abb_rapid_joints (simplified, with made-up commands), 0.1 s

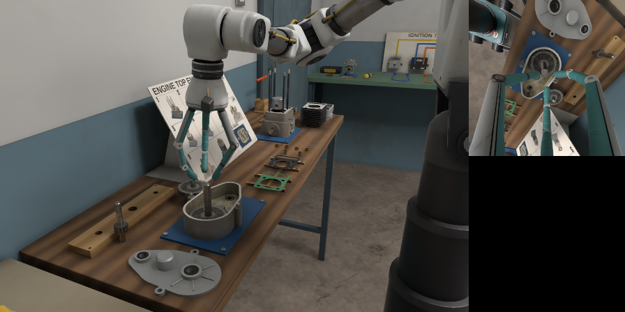R joints 53 30 -77 121 54 -100 90, 454 -28 133, 8 0 -100, 99 -10 8, 36, tips 0 -24 199, 21 12 200, -21 12 199. Torso joints 470. Base. Camera 151 615 451, 32 -87 -37, -94 -34 -1
MoveAbsJ [53.1,30.0,-77.2,121.1,54.4,-99.5,89.7], v10, fine, tool0;
g_MoveTo 35.6;
Set_thumb [0.0,-24.3,199.2];
Set_index [20.7,12.2,199.7];
Set_middle [-21.0,12.2,199.4];
Set_torso [469.9];
Set_base [0.0,0.0,0.0];

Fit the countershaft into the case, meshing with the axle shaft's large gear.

MoveAbsJ [56.5,33.7,-75.8,118.7,59.9,-97.5,79.3], v200, fine, tool0;
g_MoveTo 37.7;
Set_thumb [0.0,-25.6,199.2];
Set_index [21.8,12.7,199.6];
Set_middle [-22.0,13.1,199.4];
Set_base [0.1,-0.1,0.0];
